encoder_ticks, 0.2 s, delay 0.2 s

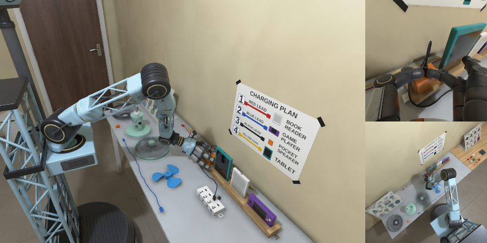R joints 29 58 30 122 -155 75 -117, 791 -146 105, 81 -45 -37, -48 -88 2, 4, tips 0 -16 158, 30 95 176, 0 11 161, -30 95 177. Torso joints 499. Base. Camera 206 -1011 940, 36 78 -52, 91 -41 2
2380,2711,2391,3440,281,2898,714,4,0,-16,158,30,95,176,0,11,161,-30,95,177,499,0,0,2048

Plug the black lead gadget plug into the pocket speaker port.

2385,2710,2397,3441,284,2892,706,12,0,-21,157,30,120,161,0,19,159,-30,116,164,499,0,0,2048
